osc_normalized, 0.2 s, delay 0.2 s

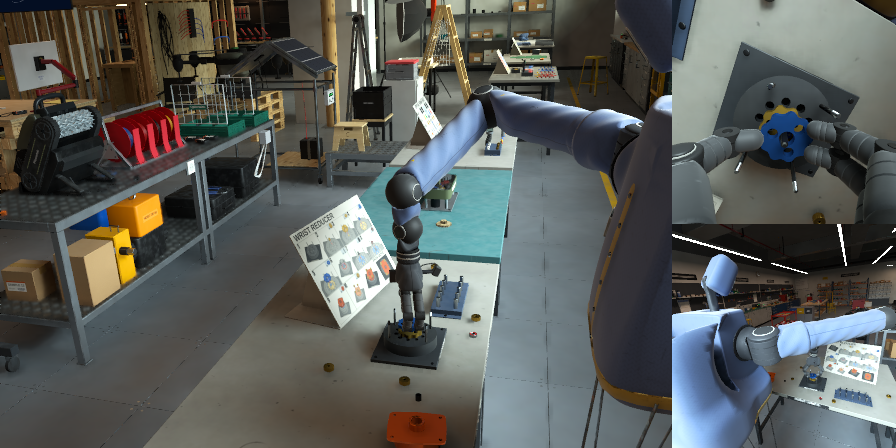R 589 -291 70, -2 3 -100, -36 93 3, 46, tips 0 -34 160, 15 34 161, -15 35 161. Base. Camera 282 1134 871, 31 -89 -33, -95 -31 -5

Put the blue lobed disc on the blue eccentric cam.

[-0.008, -0.015, -0.006, 0.124, 0.014, 0.008, 0.58, 0.000, 0.000, 0.000, 0.000, 0.000, 0.000, 0.000, 0.000, 0.000, 0.000, 0.000, 0.001]
